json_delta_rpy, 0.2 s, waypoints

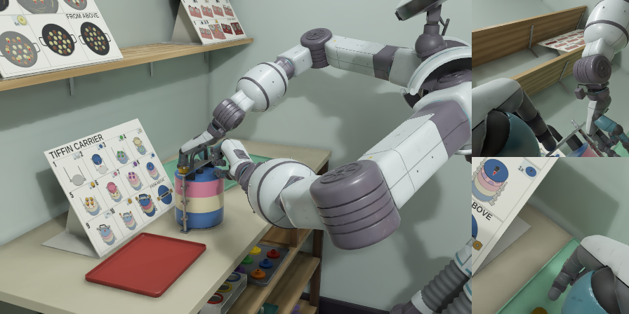R 817 -171 49, 0 0 -100, 100 -4 0, 22, tips 21 29 153, 23 88 154, 9 54 92. L 664 79 176, 66 -51 -56, -32 48 -82, 0, tips 21 -46 152, 24 -75 155, 9 -54 93. Base. Camera 280 1416 635, 23 -93 -29, -97 -24 1

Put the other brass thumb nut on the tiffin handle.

{"right": {"position": {"x": 1.4, "y": -0.2, "z": -6.0}, "thumb": {"thumb_x": 0.1, "thumb_y": -0.2, "thumb_z": 0.0}, "index": {"index_x": 0.0, "index_y": -0.7, "index_z": -0.1}, "middle": {"middle_x": 0.0, "middle_y": 0.1, "middle_z": 0.2}}, "left": {"position": {"x": 1.4, "y": -0.3, "z": -5.0}, "rotation": {"roll": 0.0, "pitch": 0.1, "yaw": 0.0}, "grip": 0.10, "thumb": {"thumb_x": 2.0, "thumb_y": 12.6, "thumb_z": 2.8}, "index": {"index_x": -0.6, "index_y": -0.1, "index_z": 0.2}, "middle": {"middle_x": -0.7, "middle_y": 0.0, "middle_z": 0.2}}, "base": {"forward": -0.2, "left": 0.0, "turn_left": 0.0}}
